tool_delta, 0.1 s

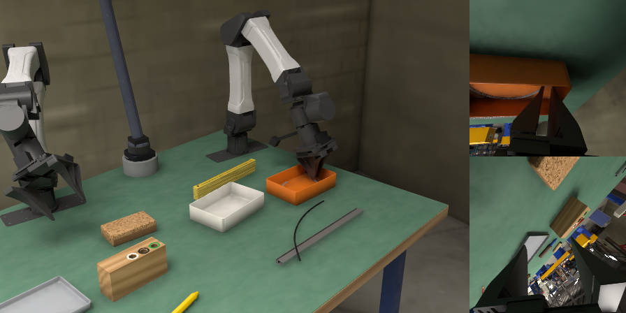R -360 534 995, 51 70 -51, 85 -50 16, 75. L 202 628 1325, 36 91 -21, 75 -15 64, 13. Camera 649, -1 40 92, 100 2 0

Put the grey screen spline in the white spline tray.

L498500504500498500500
